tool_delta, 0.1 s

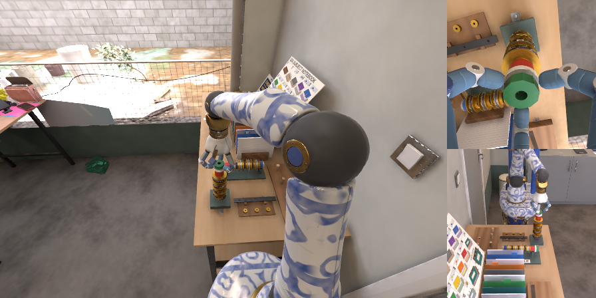R -16 497 449, -1 100 0, -76 0 65, 41, tips 0 -29 133, 25 14 132, -25 14 132. Base. Camera 734, 0 68 74, 100 0 0

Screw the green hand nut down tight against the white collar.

R500500499500500446501t500500500i501500500m500500500
